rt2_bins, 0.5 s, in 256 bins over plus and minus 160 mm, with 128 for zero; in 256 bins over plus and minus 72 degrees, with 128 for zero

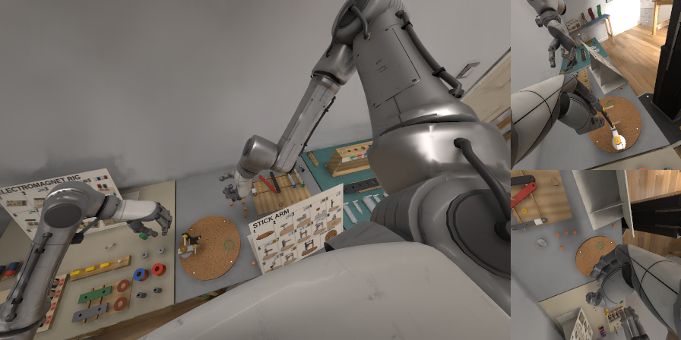R 478 -71 324, 63 58 -52, -61 -5 -79, 32, tips 15 27 134, 26 74 135, 6 74 135, -11 43 71. L 414 179 295, -21 1 -98, 4 100 0, 11, tips 16 -37 134, 24 -64 135, 7 -64 135, -11 -65 131. Base. Head -24 52. Camera 124 -31 851, 56 -25 -79, -41 -91 0

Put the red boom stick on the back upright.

0 173 110 121 133 135 92 178 128 128 128 128 128 128 128 128 128 128 128 128 128 128 128 128 128 128 229 128 128 128 128 128 128 128 128 128 128 128 128 128 128 128 128 128
